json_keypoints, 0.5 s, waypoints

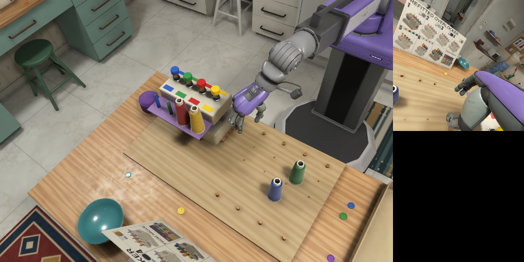R 757 -54 258, 0 -2 -100, 92 -40 1, 49, tips 15 16 122, 24 79 123, 7 79 123, -9 31 78, -19 32 70. Base. Camera 1230 266 1037, -37 -45 -81, -65 75 -11
{"arm": {"points": [756.4, -51.9, 377.9, 725.4, -40.5, 257.5, 788.5, -67.8, 258.3], "thumb": [14.8, 15.5, 122.1], "index": [24.2, 79.4, 123.4], "middle": [6.5, 79.2, 122.9], "ring": [-9.1, 31.4, 78.5], "little": [-18.5, 31.8, 70.3]}, "base": [0.0, 0.0, 0.000]}

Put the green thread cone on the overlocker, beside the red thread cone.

{"arm": {"points": [707.2, 116.5, 281.6, 675.0, 130.2, 161.7, 738.4, 102.7, 161.4], "thumb": [14.9, 15.3, 122.1], "index": [24.2, 79.6, 123.4], "middle": [6.5, 79.3, 122.9], "ring": [-9.2, 31.4, 78.2], "little": [-18.1, 32.0, 70.6]}, "base": [0.0, 0.2, 0.000]}
